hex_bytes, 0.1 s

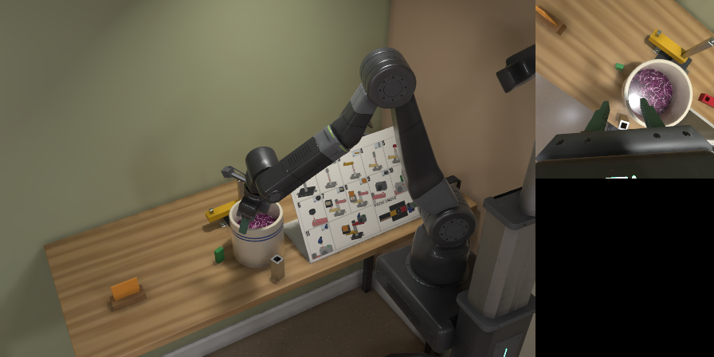R -104 1005 1166, -24 95 20, 37 -10 92, 54. Base. Camera 1191, -3 60 80, 100 5 0

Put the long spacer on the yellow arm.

6F07DC7D77E282C8D2818800800800
